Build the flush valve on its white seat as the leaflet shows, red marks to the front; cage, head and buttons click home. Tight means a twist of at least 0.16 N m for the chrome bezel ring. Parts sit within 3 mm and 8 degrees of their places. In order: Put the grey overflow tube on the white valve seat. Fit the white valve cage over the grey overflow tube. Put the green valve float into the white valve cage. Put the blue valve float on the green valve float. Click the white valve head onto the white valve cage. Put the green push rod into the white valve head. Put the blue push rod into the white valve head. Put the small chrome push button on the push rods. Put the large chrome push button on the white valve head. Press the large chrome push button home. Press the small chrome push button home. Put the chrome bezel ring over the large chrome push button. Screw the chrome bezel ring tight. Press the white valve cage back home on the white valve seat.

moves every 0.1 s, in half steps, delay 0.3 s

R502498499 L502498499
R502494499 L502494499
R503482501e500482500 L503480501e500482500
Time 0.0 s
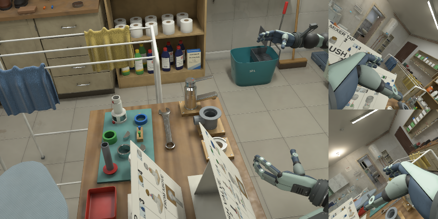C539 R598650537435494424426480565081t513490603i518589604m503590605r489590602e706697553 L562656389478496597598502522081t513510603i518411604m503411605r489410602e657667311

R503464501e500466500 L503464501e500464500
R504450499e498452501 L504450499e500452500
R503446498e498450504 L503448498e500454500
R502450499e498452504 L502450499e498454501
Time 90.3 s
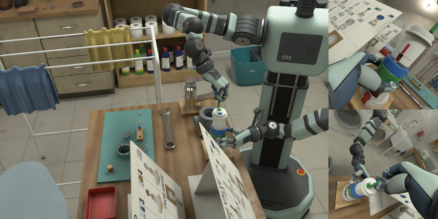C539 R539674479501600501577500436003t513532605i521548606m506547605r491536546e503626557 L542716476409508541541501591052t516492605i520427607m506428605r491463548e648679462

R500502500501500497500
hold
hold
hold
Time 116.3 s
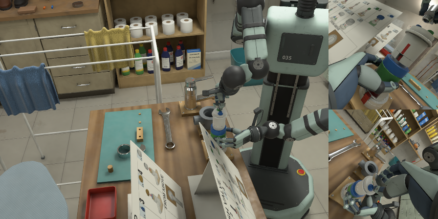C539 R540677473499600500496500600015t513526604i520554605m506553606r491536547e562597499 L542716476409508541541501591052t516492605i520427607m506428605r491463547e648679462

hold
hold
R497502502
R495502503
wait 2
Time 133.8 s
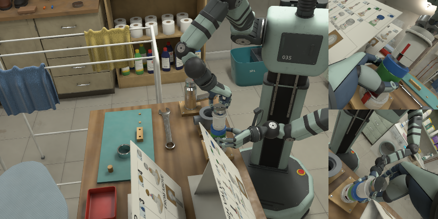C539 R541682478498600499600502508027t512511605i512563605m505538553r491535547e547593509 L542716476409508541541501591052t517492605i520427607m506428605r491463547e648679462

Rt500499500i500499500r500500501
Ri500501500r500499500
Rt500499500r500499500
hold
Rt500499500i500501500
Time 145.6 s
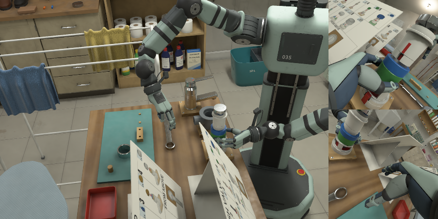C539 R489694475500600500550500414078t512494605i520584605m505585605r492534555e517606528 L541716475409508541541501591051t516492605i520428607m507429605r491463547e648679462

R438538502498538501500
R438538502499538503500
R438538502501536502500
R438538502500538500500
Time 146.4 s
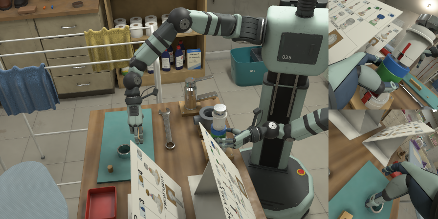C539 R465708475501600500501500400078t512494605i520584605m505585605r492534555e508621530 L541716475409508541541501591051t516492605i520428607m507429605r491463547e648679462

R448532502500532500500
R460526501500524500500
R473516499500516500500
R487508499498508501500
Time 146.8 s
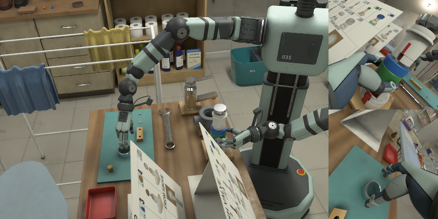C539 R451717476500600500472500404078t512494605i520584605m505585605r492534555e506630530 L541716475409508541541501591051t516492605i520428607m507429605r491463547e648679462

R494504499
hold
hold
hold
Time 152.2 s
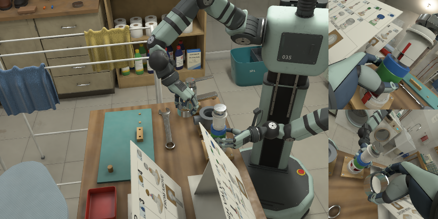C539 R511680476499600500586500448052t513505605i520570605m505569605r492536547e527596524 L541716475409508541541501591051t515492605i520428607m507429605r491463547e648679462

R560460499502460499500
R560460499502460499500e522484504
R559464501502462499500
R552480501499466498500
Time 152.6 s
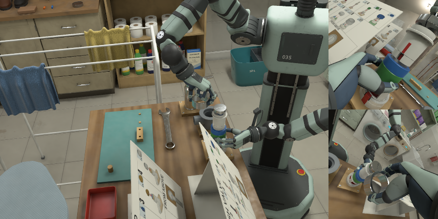C539 R525672476499600500597500474052t513505605i520570605m505569605r492536547e534591522 L541716475409508541541501591051t515492605i520428607m507429605r491463547e648679462

R539502500499474498500
R522528500500484500500
R507546500502494499500
R500546500
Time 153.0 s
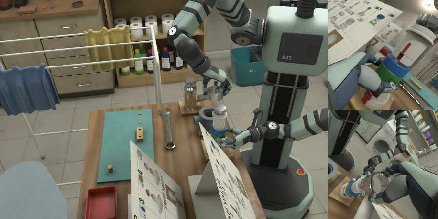C539 R537665476499600500600501501052t513505605i520570605m505569605r492536547e539588522 L541716475409508541541501591051t515492605i520428607m507429605r491463547e648679462

R497536499
R497520502
hold
Rt499512499i500494500r500501500
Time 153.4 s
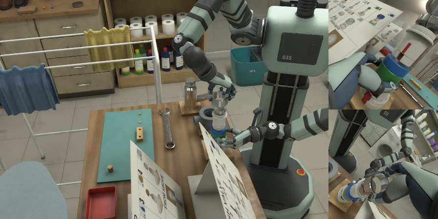C539 R540672476500600500600500509052t513505605i520570605m505569605r492536547e542590516 L541716475409508541541501591051t515492605i520428607m507429605r491463547e648679462

hold
hold
hold
R497500499
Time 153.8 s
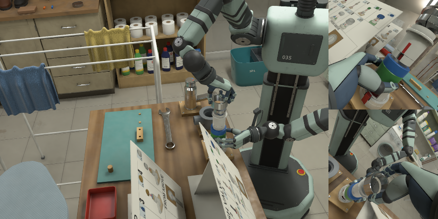C539 R540674476500600500600500508052t512505605i520570605m505569605r492536547e543591515 L541716475409508541541501591051t515492605i520428607m507429605r491463547e648679462

Rt501512500
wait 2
R499510498
R502520496502500499500
R502530499t502512500
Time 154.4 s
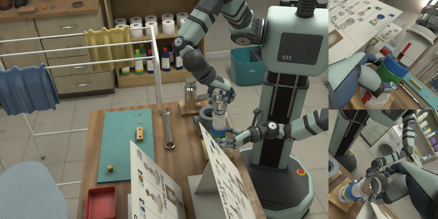C539 R540674476500600500600500508052t511505604i520569605m505569605r492536547e543591515 L541716475409508541541501591051t515492605i520428607m507429605r491463547e648679462

R500536500
R498534501
R497524499
R497512499
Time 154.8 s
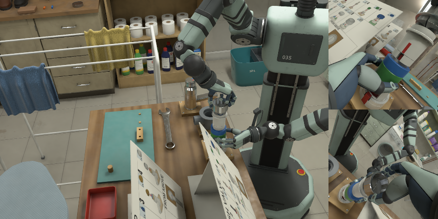C539 R541679476501600501600499508052t512505605i520570605m505569605r492536547e543592513 L541716475409508541541501591051t515492605i520428607m507429605r491463547e648679462

hold
hold
R498504501498504501500
R498504501498514501500
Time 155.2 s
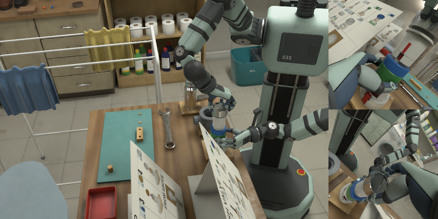C539 R541683476501600501600499508052t512505605i520570605m505569605r492536547e543594510 L541716475409508541541501591051t515492605i520428607m507429605r491463547e648679462

R499504498498546501500
R499504498500578500500
R497504499500596500500
R496504498500600500500
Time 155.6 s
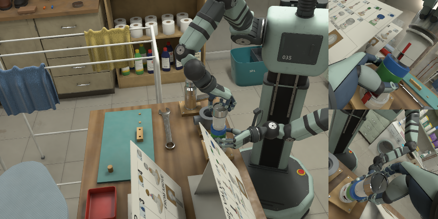C539 R541683476500600500600500501052t512505605i521570605m505569605r492536547e544593510 L541716475409508541541501591051t515492605i520428607m507429605r491463547e647679462

R496504498500600500500
R494504499500602500500
R496504501500600500500
R496504501500600500500e574476505
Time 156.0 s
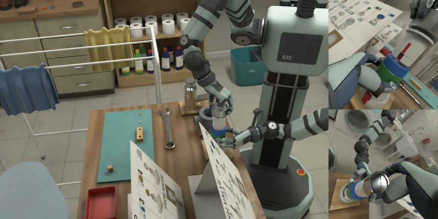C539 R541683475500600500579500439052t512505605i521569605m505569605r492536547e547587517 L541716475409508541541501591051t515492605i520428607m507429605r491463547e648679462

R496504501500600500500
R496504501500594500500t502509500i499496500m500496500
R496504501498562501500t501503500i500499500m500499500
Rt500499500i500501500m500501500
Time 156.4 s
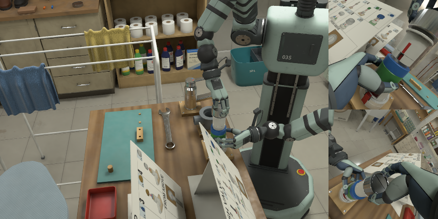C539 R540683475500600500529500404052t512505605i521569605m505569605r492536547e558580522 L541716475409508541541501591051t515492605i520428607m507429605r491463547e648679462

hold
Ri500501500m500501500
Rt500499500i500501500m500501500
Rt500497500i500503500m500503500
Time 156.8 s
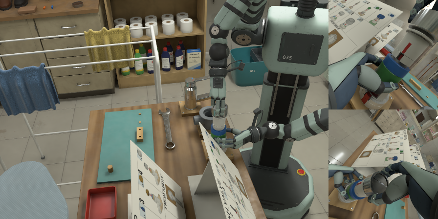C539 R540683475500600500484500401055t512503604i521570605m505570605r492536547e573579520 L541716475409508541541501591051t515492605i520428607m507429605r491463547e647679462

Rt500496500i500504500m500504500
Rt500498500i500505500m500505500r500499502
Rm500505500r500498505
Rt501502500i499502500m500503500r500498506
Ri499501500r500499505
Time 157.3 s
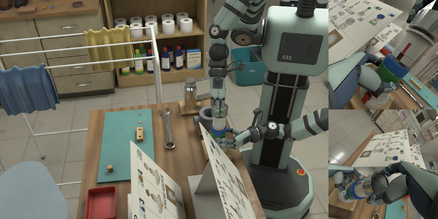C539 R540683475500600500484500401060t512500604i521573605m505573605r492536547e573579520 L541716475409508541541501591051t515492605i520428607m507429605r491463547e648679462

Rr500499503
Rt500501500r500500502
hold
Rr500500501
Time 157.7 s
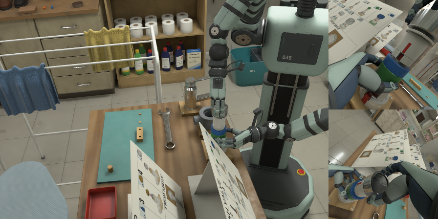C539 R540683475500600500484500401064t513500604i520577605m505577605r492534553e573579520 L541716475409508541541501591051t515492605i520428607m507429605r491463547e648679462

hold
hold
R497500502
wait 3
R501498502502496499500
R503494505502486499500
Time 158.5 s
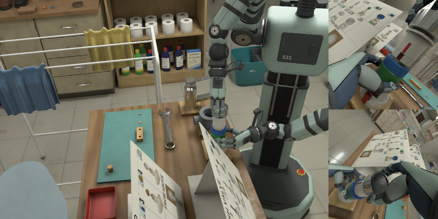C539 R540683475500600500484500401063t513501604i520577605m505577605r492534555e573579520 L541716475409508541541501591051t515492605i520428607m507429605r491463547e647679462

R502496503500454500500
R498500501500420500500
R494502499499402498500e399516505
R496502501499396498500
R496502501500396500500
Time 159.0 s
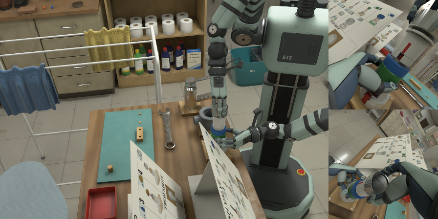C539 R541682476500600500499500400063t513501604i520577605m505577605r492534555e568579522 L542716475409508541541501591051t515492605i520428607m507429605r491463547e647679462

R497500499500396500500
R498500501502398499500
R498502501502398499500
R498502501500398500500
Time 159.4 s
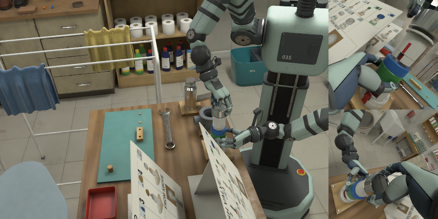C539 R540682476500600500565500424063t513501604i520577605m505577605r492534555e550583521 L541716475409508541541501591051t515492605i520428607m507429605r491463547e648679462

R498502501500396500500
R498500501502398499500
R497502502502398499500
R497502502500398500500e525526458
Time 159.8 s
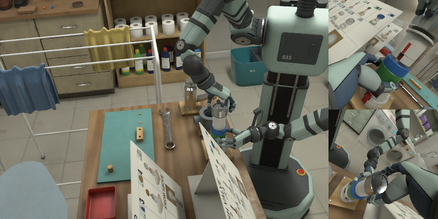C539 R540682476500600500599500489063t513501604i520577605m505577605r492534555e544591513 L541716475409508541541501591051t515492605i520428607m507429605r491463547e648679462

R498500501500398500500
R498500501500398500500e576510455
R498500501500406500500
R498500501503440501500
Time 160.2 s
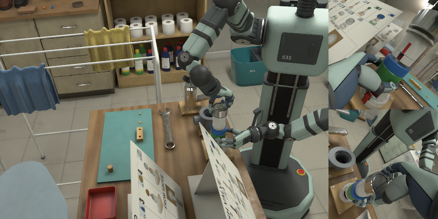C539 R540683476500600500581500559063t513501604i520577605m505577605r492534555e546598504 L541716475409508541541501591051t515492605i520428607m507429605r491463547e648679462

R500500500500476500500
R496502501500496500500
Rt500502500i500499500m500498500
Rt500505500i500496500m500495500
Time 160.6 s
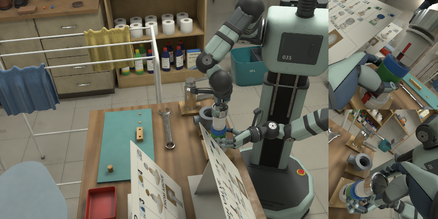C539 R541682476500600500531500595063t513501604i520577605m505577605r492534555e563600496 L542716475409508541541501591051t515492605i520428607m507429605r491463547e647679462

Rt500505500m500495500
Rt500505500i500496500m500495500
Rt499500500i500496500m500495500
Ri500495500m501500500
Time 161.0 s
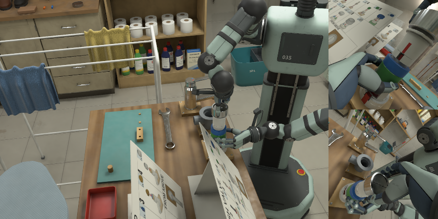C539 R540682476500600500529500596059t513503604i520575605m505575605r492534555e564601495 L541716475409508541541501591051t515492605i520428607m507429605r491463547e648679462

Rt500502500i500500499m500499500
Rt501508500i500499500m500498500r500500499
Rt501513500i500497500m499495499r500500497
Rt501513499i499495500m500494499
R497500502500506500500t500513499i499494500m500493499
R497502502500542500500r500500498
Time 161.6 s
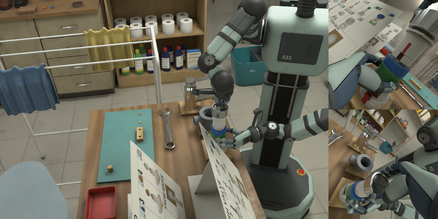C539 R540682476500600500529500596054t513505604i520572605m505572605r492534555e564601495 L541716475409508541541501591051t515492605i520428607m507429605r491463547e648679462

R497502502499580498500r500500498
R497502502499600498500r500500498e394478564
R498502501500604500500
R500502500500604500500t502512500r500500498
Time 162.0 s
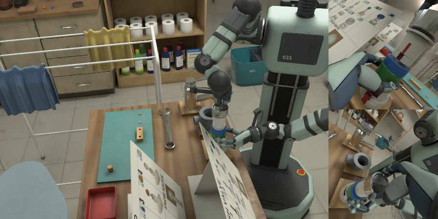C539 R540683476499600500547500588052t513506604i520571605m505571605r492534552e559600497 L541716475409508541541501591051t515492605i520428607m507429605r491463547e647679462

R499502498500604500500
R499502498500604500500
R497502499500604500500r500501499
R498502501498604501500
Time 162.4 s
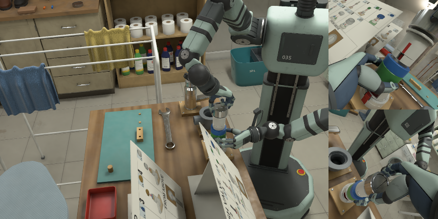C539 R540683476500600500595500533052t512506604i520571605m505571605r492534549e542595510 L541716475409508541541501591051t515492605i520428607m507429605r491463547e648679462

R498502501498604501500
R497502499500604500500r500501499
R497500499500604500500
R497500499500602500500
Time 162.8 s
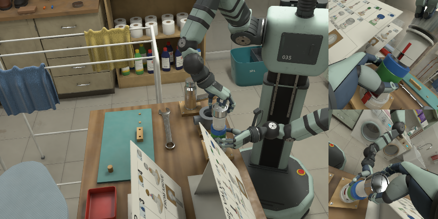C539 R541683476500600500591500459052t512506605i520571605m505571605r492535548e540588522 L541716475409508541541501591051t515492605i520428607m507429605r491463547e648679462

R498502501500604500500
R498502501501604502500
R498500501499596503500t501509500i500496500m500495500
R498500501498560501500t500503500i500498500m500498500
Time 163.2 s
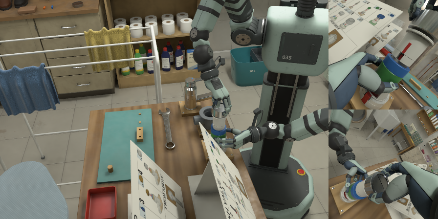C539 R540682476501600500539500408052t512507605i520571605m505571605r492536547e547580531 L541716475409508541541501591051t515492605i520428607m507429605r491463547e648679462

R497500499500524500500t500499500i500499500m500499500
R496502501t500499500i499500500m500500499
R496502501500500500500t501499500i500501500
Rt500499500m500501500
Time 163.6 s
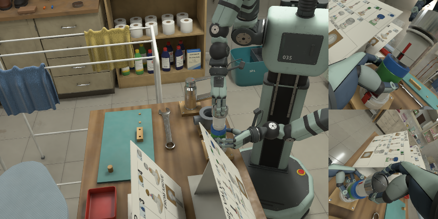C539 R541682476500600500485500401053t512507605i520572605m505573606r492536547e564576529 L541716475409508541541501591051t515492605i520428607m507429605r491463547e647679462

Rt500496500i500503500m500503500
Ri499504500m500504500
Rm500502500
Ri500501500m500501500r500499504
R498500501500492500500r500498505
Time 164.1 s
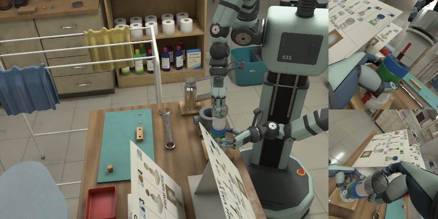C539 R540683476500600500484500401059t512503605i520575605m505575605r492536547e565576529 L541716475409508541541501591051t515492605i520428607m507429605r491463547e648679462

R500500500500458500500r500498505
R497500499502420499500r500499504
R496502501501400497500r500500503
R496502501499396498500
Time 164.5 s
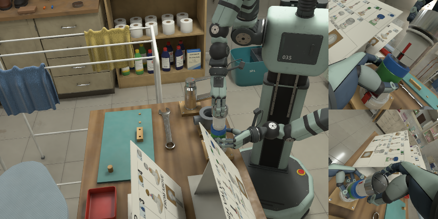C539 R541683476500600500486500401063t512502605i520577605m505577605r492534550e564576529 L541716475409508541541501591051t515492605i520428607m507429605r491463547e647679462

R497502499499396498500e443534474
R497502499500396500500r500500501
R497502499500396500500
R498500501500396500500
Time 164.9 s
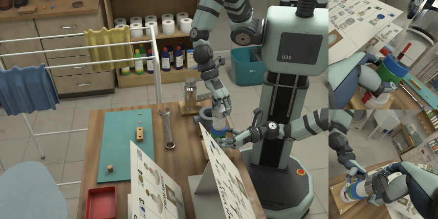C539 R541683476500600500548500412063t512501605i520577605m505577605r492534555e546580532 L541716475409508541541501591051t515492605i520428607m507429605r491463547e648679462

R498500501502396499500
R498502501502396499500
R498502501502396499500
R498500501500396500500
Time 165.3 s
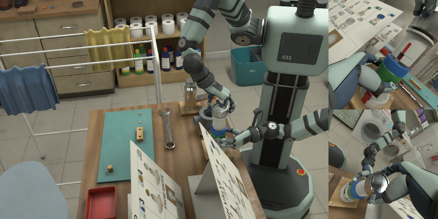C539 R540683476499600500597500478063t512501605i520577605m505577605r492534556e540588522 L541716475409508541541501591051t515492605i520428607m507429605r491463547e648679462

R498500501500398500500
R498502501500396500500
R498502501502396499500
R498500501502404499500
